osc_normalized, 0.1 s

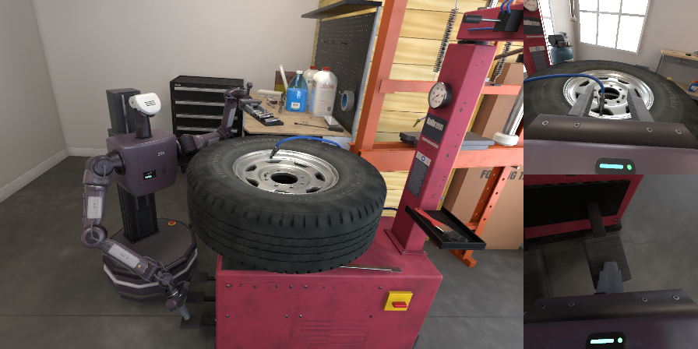R 524 -120 192, 55 13 -82, 54 -81 24, 0. L 411 416 1069, 92 -38 -10, -38 -93 2, 54. Camera 1365 -641 1398, -59 69 -43, 74 67 6

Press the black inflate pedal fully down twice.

[0.001, -0.002, -0.011, 0.000, 0.000, 0.000, 1.00, 0.000, 0.000, 0.000, 0.000, 0.000, 0.000, 0.03]
